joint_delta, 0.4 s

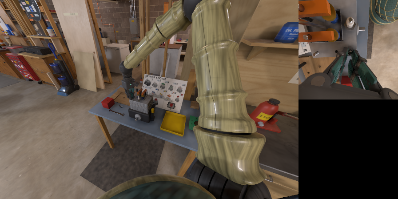R joints 143 22 16 103 -38 -50 11, 747 -260 216, 0 -1 -100, -27 96 -1, 12. Torso joints 602. Base. Head -32 38. Camera 124 -46 683, 67 -42 -62, -53 -85 0

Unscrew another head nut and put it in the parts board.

R465591606516366432057496 B500500500 E501500
